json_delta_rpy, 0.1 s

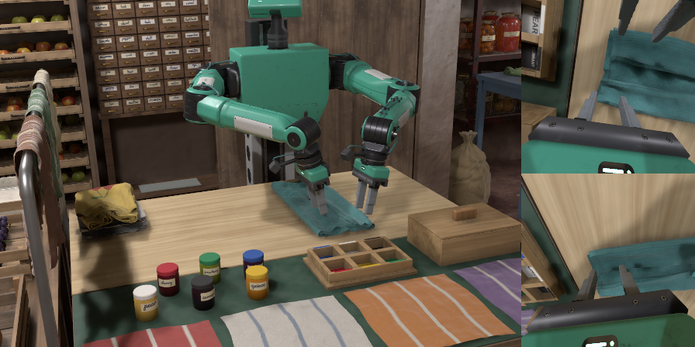R 768 -91 852, 0 20 -98, -100 -9 -2, 42. L 784 30 841, 4 -19 -98, -100 -9 -3, 42. Base. Camera 2206 -581 1462, -92 21 -32, 24 97 -4

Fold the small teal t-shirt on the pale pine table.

{"right": {"position": {"x": 6.6, "y": 1.2, "z": -3.7}, "rotation": {"roll": 0.0, "pitch": -0.3, "yaw": 0.0}}, "left": {"position": {"x": 0.3, "y": 0.3, "z": -1.1}}}
